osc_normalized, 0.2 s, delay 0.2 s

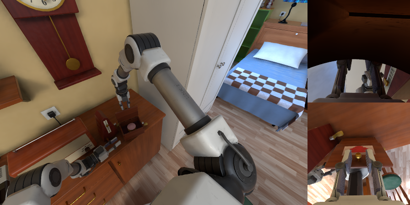R 651 -316 200, 5 -2 -100, -28 -96 0, 30. L 556 -157 60, 8 -99 -9, 100 8 0, 26. Camera 117 -59 779, 51 -50 -69, -70 -72 0

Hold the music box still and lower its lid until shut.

[0.003, -0.002, -0.004, 0.001, 0.003, 0.000, 0.75, 0.009, -0.065, -0.009, 0.000, 0.000, 0.000, 0.46]
